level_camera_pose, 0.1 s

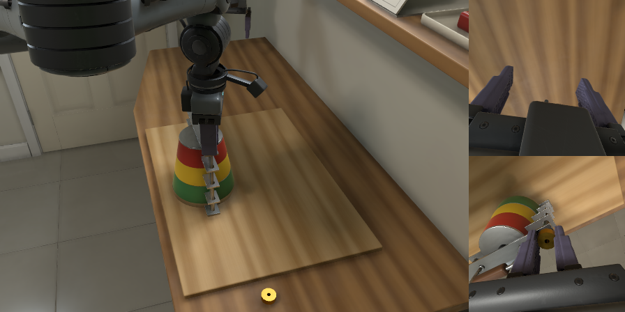R -45 481 663, 0 100 0, -4 0 -100, 24. L -8 554 1394, 0 100 0, 99 0 -11, 94. Base. Camera 673, 0 61 79, 100 0 0
R489620416500600500496500400024 L498639599500600500599500489094 B500500500

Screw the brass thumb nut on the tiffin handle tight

R489620416500600500450500413000
